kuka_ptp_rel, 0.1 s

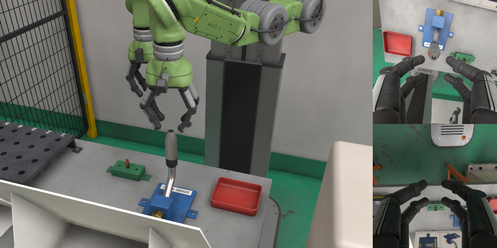R joints -3 -61 93 85 109 161 22, 341 -185 171, 0 0 -100, 0 100 0, 23, tips 18 -20 147, 18 19 147, -18 19 147, -18 -19 147. L joints -28 17 63 35 114 155 -118, 532 -46 214, 0 0 -100, 18 -98 0, 35, tips 18 26 146, 18 -25 147, -18 -25 147, -18 26 147. Torso joints 815. Base. Camera 1146 204 627, -80 -28 -54, -33 95 -1

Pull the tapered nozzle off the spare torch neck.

R: PTP_REL {A1 0.03, A2 -0.06, A3 -0.05, A4 0.12, A5 0.02, A6 -0.01, A7 -0.01}
R: GRIP(23.6)
L: PTP_REL {A1 -0.14, A2 -0.40, A3 -1.42, A4 1.25, A5 1.19, A6 -1.43, A7 1.33}
L: GRIP(35.3)
